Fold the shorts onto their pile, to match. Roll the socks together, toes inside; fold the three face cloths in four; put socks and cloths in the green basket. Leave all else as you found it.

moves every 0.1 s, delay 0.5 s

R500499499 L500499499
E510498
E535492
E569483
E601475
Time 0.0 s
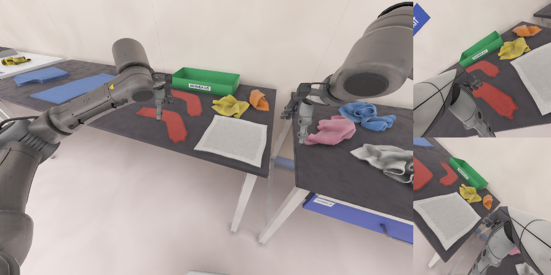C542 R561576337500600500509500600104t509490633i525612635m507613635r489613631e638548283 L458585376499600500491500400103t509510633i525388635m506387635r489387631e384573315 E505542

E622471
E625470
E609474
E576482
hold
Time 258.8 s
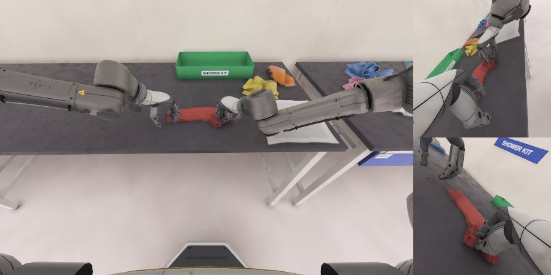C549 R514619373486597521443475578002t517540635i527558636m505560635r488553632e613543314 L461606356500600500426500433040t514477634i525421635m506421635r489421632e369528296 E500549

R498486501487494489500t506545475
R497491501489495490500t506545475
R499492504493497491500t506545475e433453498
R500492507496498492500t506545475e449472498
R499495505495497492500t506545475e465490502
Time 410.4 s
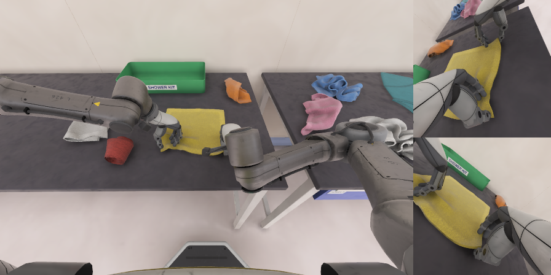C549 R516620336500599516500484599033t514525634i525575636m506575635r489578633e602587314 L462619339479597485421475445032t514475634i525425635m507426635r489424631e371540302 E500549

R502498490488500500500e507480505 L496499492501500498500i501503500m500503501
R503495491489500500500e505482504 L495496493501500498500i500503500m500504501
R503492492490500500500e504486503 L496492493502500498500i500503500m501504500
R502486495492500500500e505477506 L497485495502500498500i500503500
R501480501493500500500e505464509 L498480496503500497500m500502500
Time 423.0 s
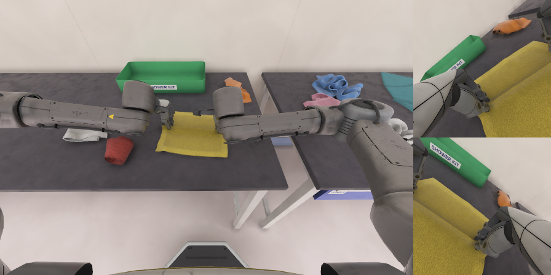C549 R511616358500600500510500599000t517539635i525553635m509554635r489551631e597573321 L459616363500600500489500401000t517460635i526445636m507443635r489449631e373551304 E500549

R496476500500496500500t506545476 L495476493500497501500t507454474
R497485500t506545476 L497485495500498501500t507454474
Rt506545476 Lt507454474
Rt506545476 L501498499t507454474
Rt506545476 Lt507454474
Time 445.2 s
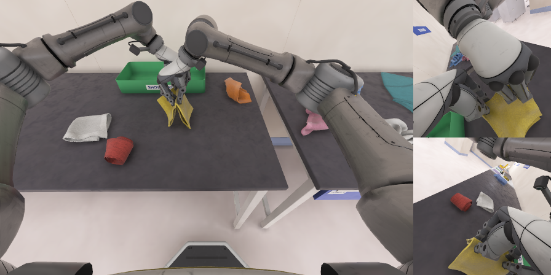C549 R469588363500600500400500500004t516533635i525553636m506555636r489551631e572556331 L471588386500600500400500500003t516464635i526445636m502445634r488450631e394545319 E500549

Rt506547477 Lt507452475
Rt506547477 Lt507452475
Rt506547477 Lt507452475
Rt506547477 Lt507452475
Rt506547477 Lt507452475
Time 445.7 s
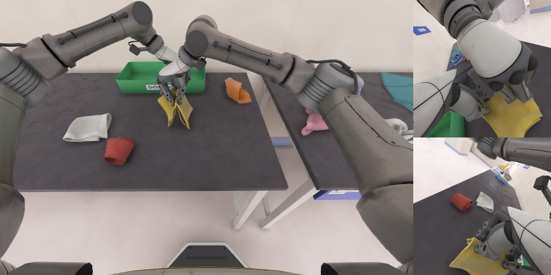C549 R469588363500600500400500500004t516533635i525553636m506555636r489551631e572556331 L471588386500600500400500500003t516464635i526445636m502445634r488450631e394545319 E500549

Rt506547477 Lt507452475
Rt506547477 Lt507452475
Rt506547477 Lt507452475
Rt506547477 Lt507452475
Rt506547477 Lt507452475
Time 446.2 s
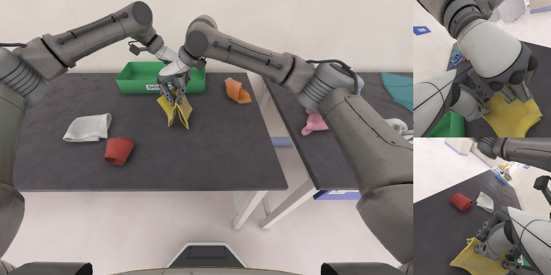C549 R469588363500600500400500500004t516533635i525553636m506555636r489551631e572556331 L471588386500600500400500500003t516464635i526445636m502445634r488450631e394545319 E500549

Rt506547477 Lt507452475
Rt506547477 Lt507452475
Rt506547477 Lt507452475
Rt506547477 Lt507452475
Rt506547477 Lt507452475
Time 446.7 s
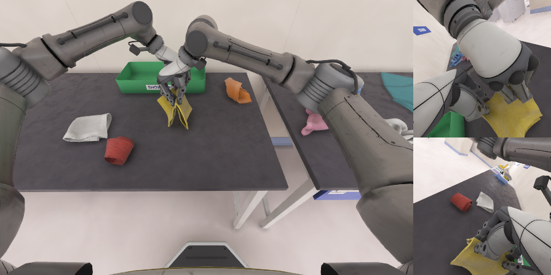C549 R469588363500600500400500500004t516533635i525553636m506555636r489551631e572556331 L471588386500600500400500500003t516464635i526445636m502445634r488450631e394545319 E500549

Rt506547477 Lt507452475
Rt506547477 Lt507452475
Rt506547477 Lt507452475
Rt506547477 Lt507452475
Rt506547477 Lt507452475
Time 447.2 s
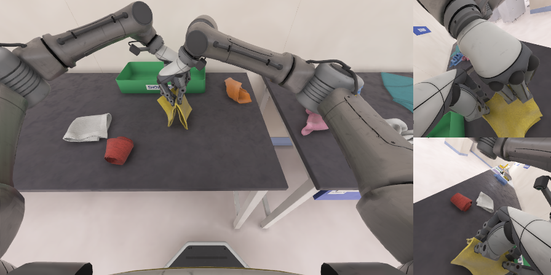C549 R469588363500600500400500500004t516533635i525553636m506555636r489551631e572556331 L471588386500600500400500500003t516464635i526445636m502445634r488450631e394545319 E500549

Rt506547477 Lt507452475
R502499499500500498500t506547477 L502499499500500498500t507452475
R504500499500500494500t506547477 L504499499500500494500t507452475
R506501498500501490500t507547477 L505500499500500490500t507452475
R508502498500501487500t507547476 L507501499500500487500t507452475
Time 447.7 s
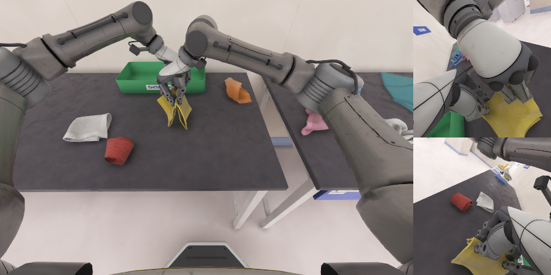C549 R469588363500600500400500500004t516533635i525553636m506555636r489551631e572556331 L471588386500600500400500500003t516464635i526445636m502445634r488450631e394545319 E500549

R509502498500500485500t507547476 L508501499500500485500t507452475
R510502498500500484500t507547476 L509501499500500484500t507452475
R510502498500500485500t507547477 L509502499500500484500t507453476
R509501499501500486500t507548477 L509502499500500486500t507453475e498520497
R508501499501500488500t507548477 L507501499500500488500t507453475e500516499
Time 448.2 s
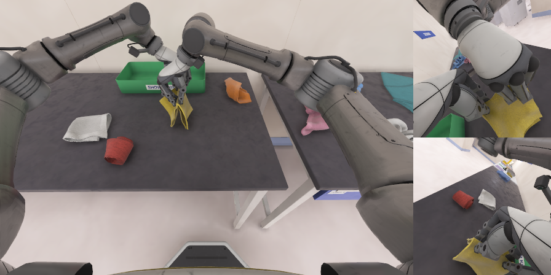C549 R470588363506600500400506499004t516533635i525553635m506555636r489550631e570553331 L472588386506600500400506500003t516464635i526445636m502445634r488450631e393548319 E500549

R506501498500500491500t507548476 L506500499500500491500t507453475
R504501498500500494500t507549476 L504501498500500494500t507453475
Rt507549476 Lt507453475
Rt507549476 L501499499t507453475
Rt507549476 Lt507453475
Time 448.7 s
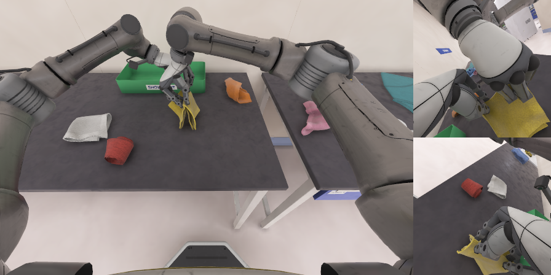C549 R476590363531595500405531499004t515532635i525552635m505554636r489550631e563546332 L478589386531595500405531500002t516463635i526444636m502445635r488450631e390558317 E500549

Rt507549476 Lt507453475
Rt507549476 Lt507453475
Rt507549476 Lt507453475
R497502498t507549476 L497502499t507453475
R492506498t507549476e491501500 L492507499t507453475
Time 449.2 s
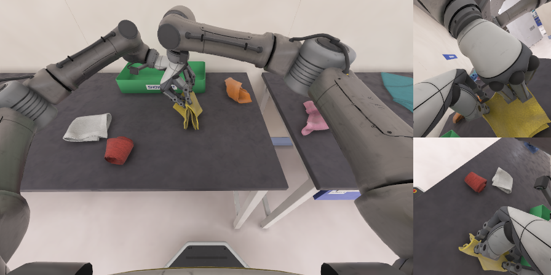C549 R478590363542591500409542499004t515532635i525552635m505553636r489549631e560543332 L480589386542591500409542500002t516463635i526444636m502445635r488450631e389561316 E500549

R486511499t507549476 L486512499t507453475
R481513499t507549476 L481514499t507453475
R478515499500501499500t507549476 L479515499500500499500t507453475
R477515499t507549476 L478514499t507453475
R477514498t507549476 L478514499t507453475
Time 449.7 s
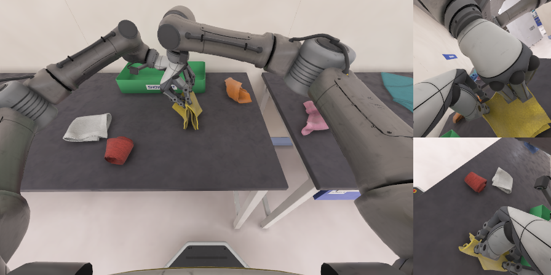C549 R477591363542591500409542499004t515532635i525552635m505553636r489549631e559543332 L479589386542591500409542500002t516463635i526444636m502445635r488450631e389561316 E500549

R477513498t507549476 L477513499t507453475e495505496
R478511499t507549476 L478512499t507453475
R479510499t507549476 L480509499t507453475
R483508499t507549476 L484507499t507453475
R488505498t507549476 L488505499t507453475
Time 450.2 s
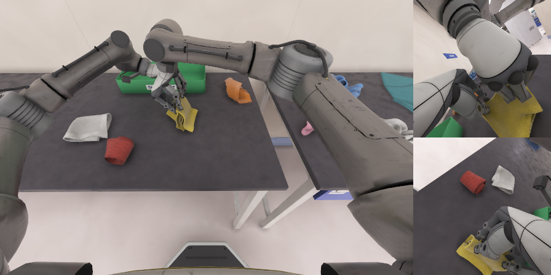C549 R468598363543590499410543500004t515532635i525552635m505553636r489549631e549546332 L470597386543590500410543500002t516463635i526444636m502445635r488450631e385566312 E500549

R493502498t507549476 L493502499t507453475
Rt507549476 Lt507453475
Rt507549476 Lt507453475
Rt507549476 Lt507453475
Rt507549476 Lt507453475
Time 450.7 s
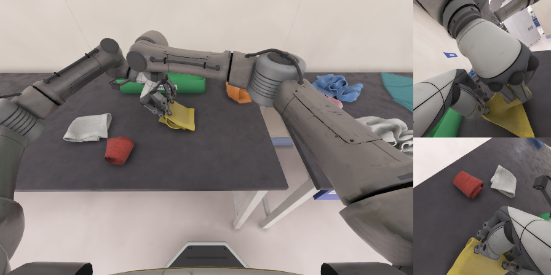C549 R457604363543590499410543500004t515532635i525552635m505553636r489549631e538550330 L459603386543590500410543500002t516463635i526444636m502445635r488450631e381569309 E500549

R500495499501500502500t507549476 L500495499501500502500t507453475
R497486499501500505500t507549476 L497486499501500505500t507453475
R494476499501500508500t507549476 L494476499500500508500t507453475
R491470498500500511500t507549476 L492470499500500511500t507453475
R488469498500500514500t507549476e509494502 L488470499500500514500t507453475e503468507
R486474499500500516500t507548476 L486475499500500516500t507453475e503467505
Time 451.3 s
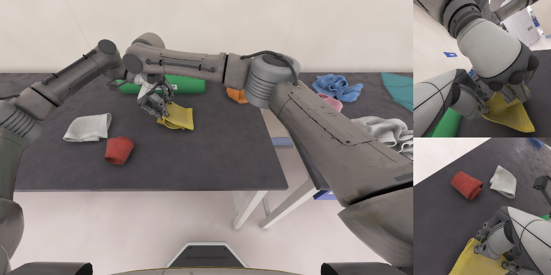C549 R454605363543590499410543500004t515532635i525552635m505553636r489549631e535550330 L457604386543590500410543500002t516463635i526444636m502444635r488450631e381569308 E500549

R484479499501500517500t507548476m500484491 L484481499500500517500t507453475
R482484499500500519500t507548476 L482485500500500518500t507453476i492526487
R480487498500500520500t507548476 L480488500500500519500t507453476
R480490499500500520500t507548476 L479491499501500520500t507453475
R480493498500500520500t507547476 L480493499501501520500t507452475
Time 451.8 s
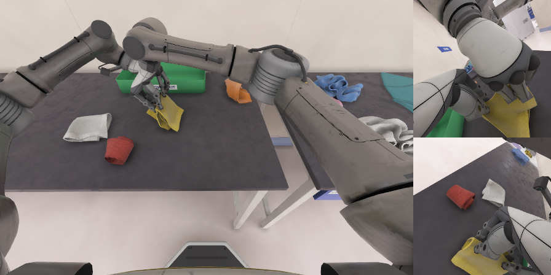C549 R450595363530595500405530500004t515533635i525552635m505554636r489549631e540547330 L453595386530595500405530500002t516463635i526445636m502445635r488450631e380558309 E500549

R481496498500500520500t507547476 L481496499500501520500t507452475
R483500499500500520500t507547476 L483501499500500520500t507452475
R486504499500501519500t507546477 L485505499500500519500t507452475
R489507498500501516500t506546477 L488507499500500516500t507452475
R492508498500500512500t506546477 L493507499500500512500t507452475
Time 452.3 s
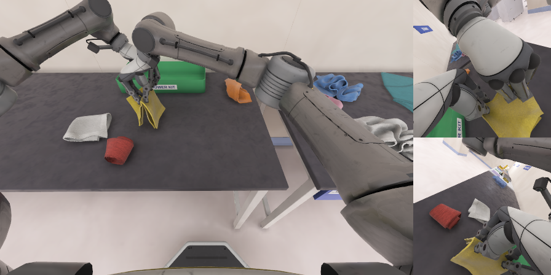C549 R439586363499600501400499499004t516534635i525553636m506555637r489550631e544553331 L442587386500600500400500500002t516464635i526446636m502445635r488451630e381545310 E500549

R495506498500500509500t506546477 L496506499501500508500t507452475
Rt506546477 Lt507452475
Rt506546477 Lt507452475
Rt506546477 Lt507452475
Rt506546477 Lt507452475
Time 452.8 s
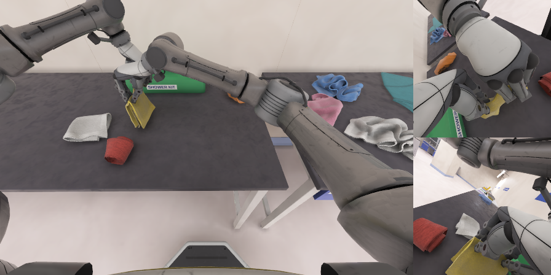C549 R428586363465594500406465500004t516535635i526554636m506556638r489551632e547568330 L430587386464593500407464500001t516464635i525447635m502445634r488451630e385540312 E500549

Rt506546477 Lt507452475
Rt506546477 Lt507452475
Rt506546477 Lt507452475
Rt506545477 Lt507452475
Rt506545477 Lt507452475
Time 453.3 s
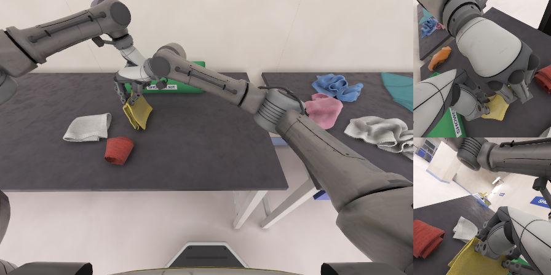C549 R426588363458591500409458500004t516535635i526555636m506556638r489551632e548572329 L429589386458591500409458499001t516464635i525447635m502446634r488452630e385540313 E500549

Rt506546477 Lt507452475
Rt506546477 Lt507452475
Rt506545477 Lt507452475
Rt506545477 Lt507452475
Rt506545477 Lt507452475
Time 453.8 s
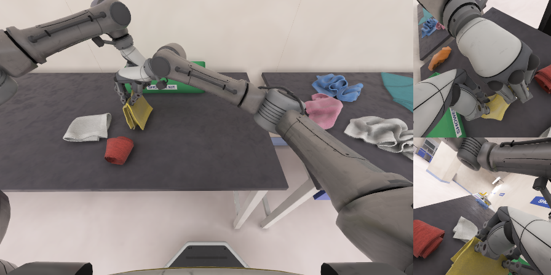C549 R426588363458591500409458500004t516535635i526555636m506556638r489551632e548573329 L429589386458591500409458500001t516464635i525447635m502446634r488452630e385540313 E500549

Rt506546477 Lt507452475
Rt506546477 Lt507452475
Rt506545477 Lt507452475
Rt506545477 Lt507452475
Rt506545477 Lt507452475
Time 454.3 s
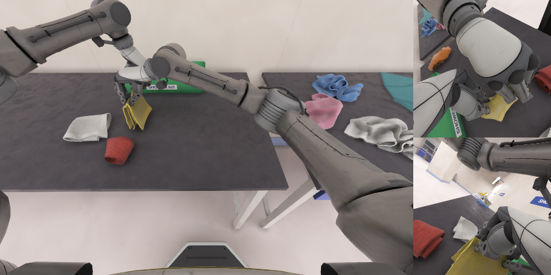C549 R426588363458591500409458500004t516535635i526555636m506556638r489551632e548573329 L429589386458591500409458500001t516464635i525447635m502446634r488452630e385540313 E500549

Rt506546477 Lt507452475
Rt506546477 Lt507452475
Rt506545477 Lt507452475
Rt506545477 Lt507452475
Rt506545477 Lt507452475
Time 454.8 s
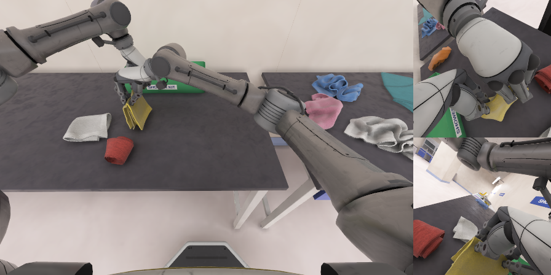C549 R426588363458591500409458500004t516535635i526555636m506556638r489551632e548573329 L429589386458591500409458500001t516464635i525447635m502446634r488452630e385540313 E500549

Rt506546477 Lt507452475
Rt506546477 Lt507452475
Rt506545477 Lt507452475
Rt506545477 Lt507452475
Rt506545477 Lt507452475
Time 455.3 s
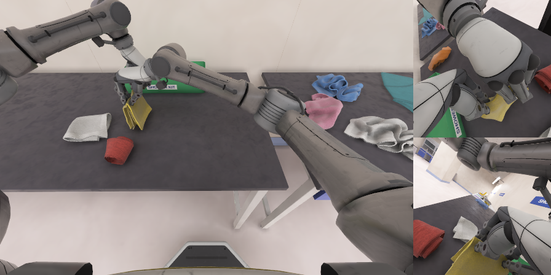C549 R426588363458591500409458500004t516535635i526555636m506556638r489551632e548573329 L429589386458591500409458500001t516464635i525447635m502446634r488452630e385540313 E500549

Rt506546477 Lt507452475
Rt506546477 Lt507452475
Rt506545477 Lt507452475
Rt506545477 Lt507452475
Rt506545477 Lt507452475
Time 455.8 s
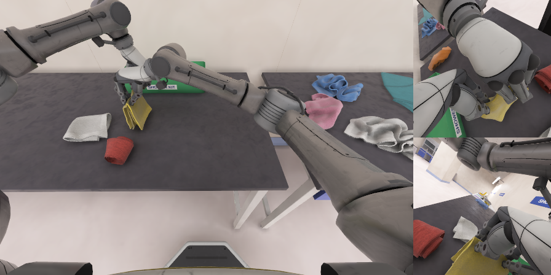C549 R426588363458591500409458500004t516535635i526555636m506556638r489551632e548573329 L429589386458591500409458500001t516464635i525447635m502446634r488452630e385540313 E500549

Rt506546477 Lt507452475
Rt506546477 Lt507452475
Rt506545477 Lt507452475
Rt506545477 Lt507452475
R504501498t506545477 L504501499t507452475
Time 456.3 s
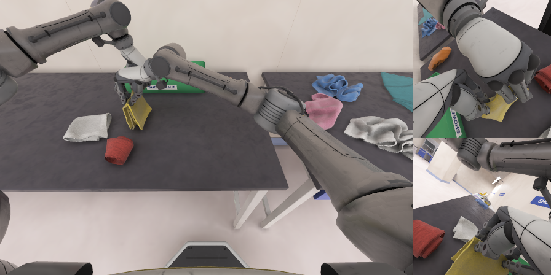C549 R426588363458591500409458500004t516535635i526555636m506556638r489551632e548573329 L429589386458591500409458500001t516464635i525447635m502446634r488452630e385540313 E500549

R510505498t506546477 L509505499500501501500t507452475e507501505
R517509498t506546477 L516509499t507452475
R522512498t506545477 L522510499t507452475
R525513498t506545477e522511498 L525512499499500500500t507452475
R525513498t506545477e522509498 L525513499t507452475
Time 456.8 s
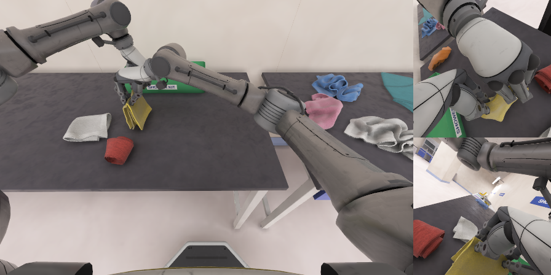C549 R426588363458591500409458500004t516535635i526555636m506556638r489551632e548573329 L429589386458591500409458500001t516464635i525447635m502446634r488452630e385540313 E500549

R525513499t506545477 L525513499500500500500t507452475
R524514498t506545477 L525514498t507452475
R524514498t506545477 L524515498t507452475
R523515498t506545477 L523516499t507452475
R521516498t506545477 L521516499t507452475
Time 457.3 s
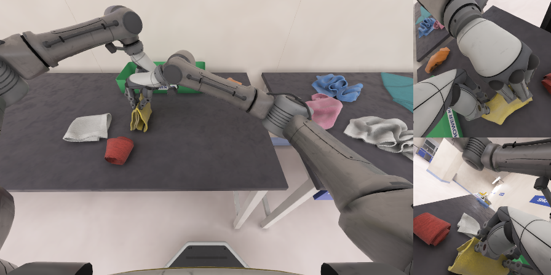C549 R434593363458591501409458500004t516535635i526555636m506556638r489551632e556577329 L437594386457590500410457500001t516464635i525447635m502446634r488452630e389542316 E500549

R519516499t506545477 L518515499t507452475
R515513499t506545477 L515513499t507452475
R512509499t506545477 L511510499t507452475
R507505498t506545477 L507505499t507452475
R503502498t506545477 Lt507452475
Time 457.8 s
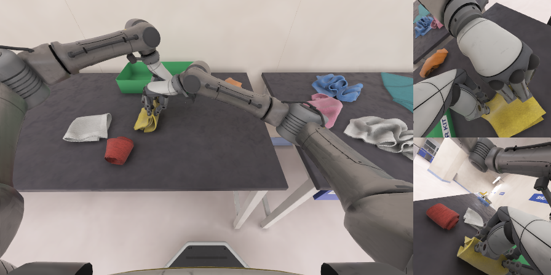C549 R446601363458591501409458500004t516535635i526555636m506556638r489551632e567583326 L449602386457590500410457500001t516464635i525447635m502446634r488452630e395546320 E500549

Rt506545477 L501499499t507452475
Rt506545477 Lt507452475
Rt506545477 L500499499t507452475
R503501499t506545477 L502501499t507452475
R507504499t506545477 L505505499500500499500t507452475e505501502
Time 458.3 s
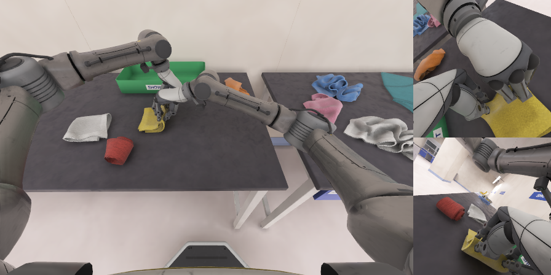C549 R453607363458591500409458500004t516535635i526555636m506556638r489551632e573587324 L455608386457590500410457500001t516464635i525447635m502446634r488452630e398550322 E500549

R511508499500500499500t506545477 L510509499500500498500t507452475
R514511499499500498500t506546477 L513511500t507452475
R516512499499500498500t506546477 L516512500501500498500t507452475
R517512499500500498500t506546477 L517512499501500497500t507452475
R517511498500500497500t506546477 L516510498500500497500t507452475
R515509498500500497500t506546477 L515508499500500497500t507452475
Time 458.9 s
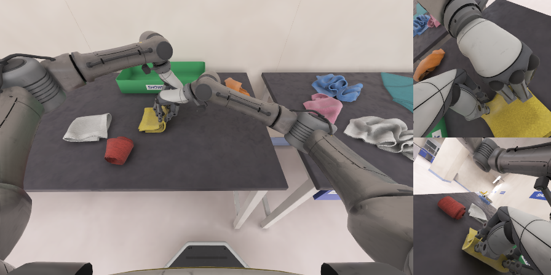C549 R454608363458591500409458500004t516535635i526555636m506556638r489551632e574588324 L457609386458591500409458500001t516464635i525447635m502446634r488452630e399550322 E500549

R513507499t506546477 L513507499t507452475
R511505499500501498500t506546477 L510505499500500498500t507452475
R507503499t506546477 L506503499t507452475
Rt506546477 Lt507452475m504512494
Rt506546477 Lt507452475
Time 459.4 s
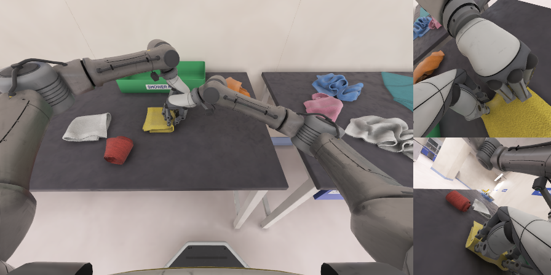C549 R462614363462592500408462500004t516535635i526555636m506556638r489551632e580589322 L464615386462592500408462500001t516464635i526447635m502445634r488452630e402553324 E500549

Rt506546477 Lt507452475m502513493
Rt506546477 Lt507451475i492525487
R501501499t506544479i492475487m500483490r499495497 L501501500t507453477i493523488m496512494r501504498
R501502499t503529488i496489494m501495494r499505499 Lt503469488i497507497m498501498r500494500
R502502499t499503498i500510500m501514500r499517501 L502502500501501500500t499497497i500487500m500486500r500481502
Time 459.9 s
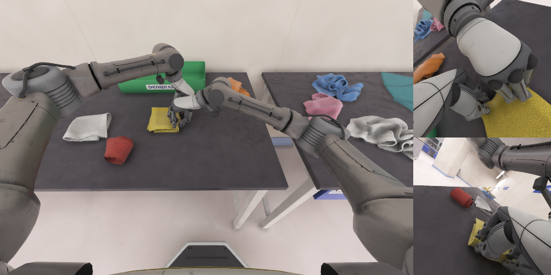C549 R466617363464593500407464500004t516535635i526554636m506556638r489551632e583589321 L469618386464593500407464500002t516464635i525447635m503445635r488451630e405556325 E500549

R502502499t498488500i501521501m501520499r500526501 L502502500t498513499i502476500m501478501r500472501
R502501499t498485500i500522499m500518498r501523500 L502501499t497516499i500477500m501483500r500477500
R503499499t497483500i499521498m500516497r501513499 L503499499t497518500i499481499m501486500
R505497499t499494500i499508499m500511498r500505499e503495500 L505498498t498511499i499493500m501495500r500496499
R507497499t500499500i500501500m500503500r500501500 L507499498t500502500i499496500
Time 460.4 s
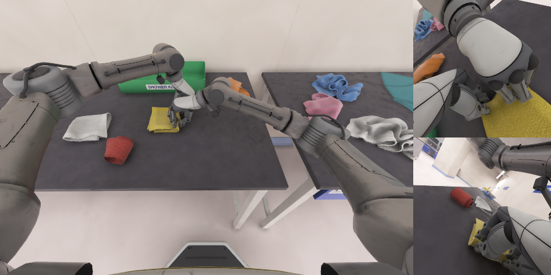C549 R467617363464593500407464500005t516535635i526555636m505557637r488552631e583590321 L469618386464593500407464500002t516465636i525447635m504445635r489449631e405556325 E500549

R508498499500500499500t500502500i500497501m500497501 L507499499t500497500i500499500m500501500
R508500499i500497500 L508499499500500499500
R508499499500499498500t500501500 L509499499500500498500
R510498499500500498500 L510498498500500497500i500501500
R510497499500500497500 L511497498
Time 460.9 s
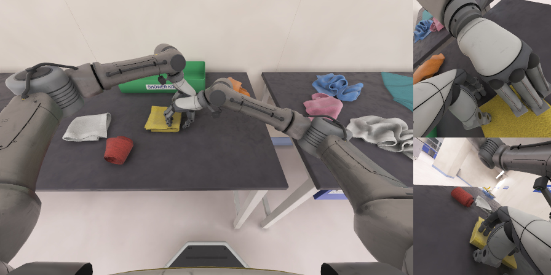C549 R468617363464593500407464500043t514521634i525581635m507580634r489579631e584589320 L470618386464593501407464500041t514479634i525422635m507421635r488420631e406556325 E500549

R511497499 L511496499500500498500
R510495499500500497500 L510495499500500497500
R510493499500500496500 L509493499500500496500
R507489499500500495500 L508489499501500495500
R504483499500500493500 L505483499501500493500
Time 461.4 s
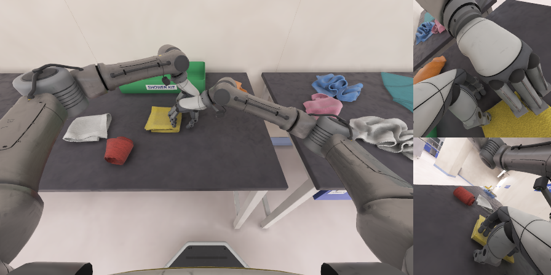C549 R473618363466594500406466500040t514522634i525579635m507579635r489579631e587588320 L475619386467594500406467500041t514478634i525420635m507421636r489421631e408557326 E500549

R502478499500500491500 L502477498500500491500
R500474499500500490500 L499473499500500490500
R499475498500500491500 L498475499500500491500
R499484499 L499484499
hold
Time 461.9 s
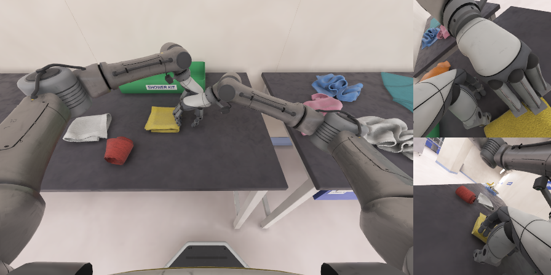C549 R478615363472596500404472500040t514523634i525578635m507579635r489579631e590584320 L480616386472596500404472500040t514478634i524421635m507421636r489421631e409557326 E500549

hold
hold
R513496498500501500500t500502500i500498500m500498500r500498500 L487495498500499498500t500498500i500501500m500503500r500502500e492498497
R528493498500504500500t500506499i500497500 L473491497500498496500t501496500i500504500m500505500r500504500e480497492
R542491500500506500500t500501500i500499500m500499500 L461488496500496495500t501496500
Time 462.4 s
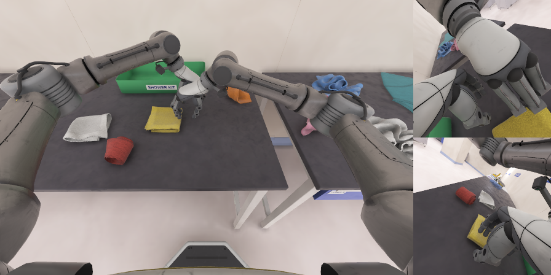C549 R479604363486599500401486500040t514523634i525578635m507579635r489579631e587572325 L481605386486599501401486500040t514478634i524421635m507421635r489421631e404555324 E500549

R548491501500507500500t500505499i500497500m500499500 L456488495500496495500t501496500i500504500r500503501
R549489503500507500500t500499500i500501500 L456486496499496494500t500496499i500501500m500502499
R546491503500508500500 L462487496499496494500t501487497i500506499m500504499r500501500
R541495504500510500500i500501500e530495482 L472489496500495495500t500500501i500501500m499500500
R536497505501512501500e527496482 L480490495500494497500t500495500i500503500m500502500
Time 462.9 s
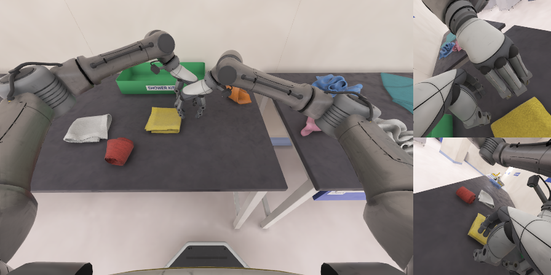C549 R484604363486599500401486502036t514524634i525577635m507577635r489578631e592572323 L476604386489599501401489499037t514476634i524422635m507424636r489422631e399555322 E500549

R532499506501515501500e524499482 L487491494499493499500t499506502i500498501m500498501
R529499508502517502500e522501482 L490491494499492499500
R527500512502518502500 L491491494500492500500m500498500
R525500514502518503500 L491492494500492500500
R524500516502518503500 L493492494500492500500e492492493
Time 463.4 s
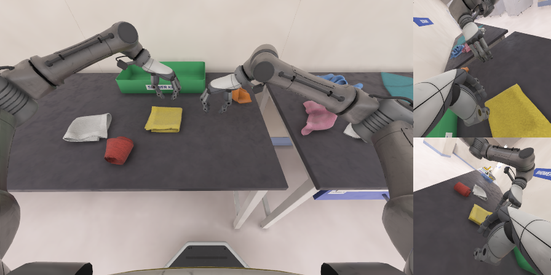C549 R507599365486599503403485517035t515526634i525577635m507576635r489578631e611569314 L456597384499600500400499491021t516466633i524428635m507428635r489426631e383554313 E500549

R523500518503518502500 L493493493500492500500
R521499520503518502500 L494493493500492500500
R520499521503518503500 L495493493500492500500
R519500523502518503500 L495493494500492500500
R518500525502518502500 L496493494500492500500
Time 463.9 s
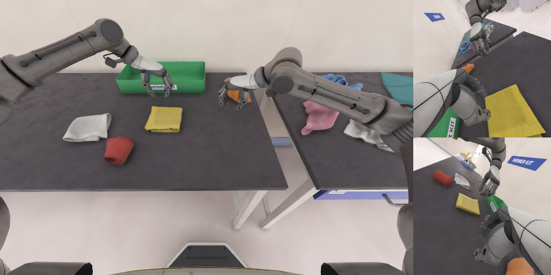C549 R522599371484598510412481544035t514525634i525576635m507576635r489578631e623570305 L451593382500600500403500478029t515472635i524427636m506426635r489425631e376551307 E500549

R517499526503518502500 L496494495500492500500
R517499527503518502500 L496494494500492500500
R517500527503517502500 L496494495500491500500
R517501528503517502500 L497493495500491500500
R516506532504516502500 L497494496500491500500
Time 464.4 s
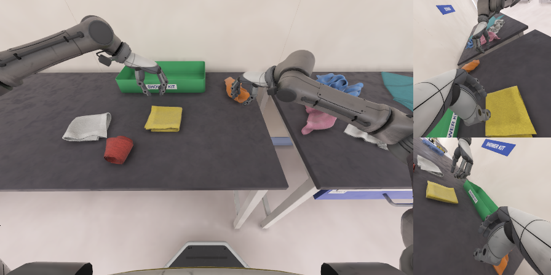C549 R533598383483597519432475569035t514525634i525576635m507576635r489578631e626574300 L447589379500600500407500464029t515472635i524427636m506426635r489425631e371547302 E500549

R516512536504514501500 L497494496500491500500
R513517536504512501500 L497495497500491500500
R511518534504511500500 L498495497500492500500
R508516528503509500500 L499496497500494500500
R505511521503506500500 L500496498500495500500
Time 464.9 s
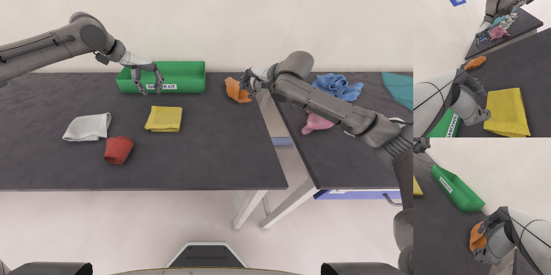C549 R542598397486595527458469585035t514525634i525576635m507576635r489578631e622580302 L445586377500600499414500450029t515472635i524427636m506426635r489425631e368544298 E500549

R503505511 L500498498
hold
hold
R499499499500501500500
hold
